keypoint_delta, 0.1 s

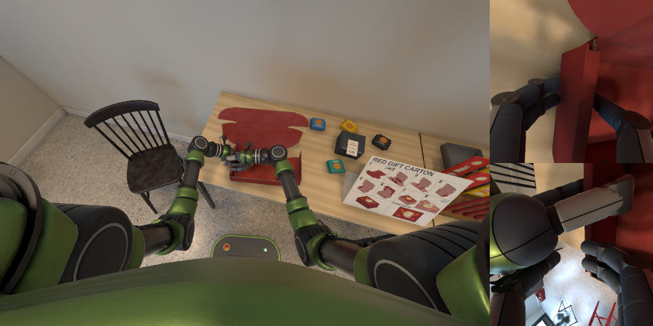R -68 792 386, -67 74 7, 74 67 -6, 25, tips 0 -22 146, 12 20 146, -12 20 145. L -53 856 458, 32 92 24, 95 -31 -8, 26, tips 0 22 146, 12 -21 146, -12 -21 147. Base. Camera 1700, 0 89 45, 100 0 0

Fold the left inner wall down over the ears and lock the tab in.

R498515499468470501535530494t500501500i500545501m500545501 L500501502504499500496502500t500500500i500500500m500500500 B500500500
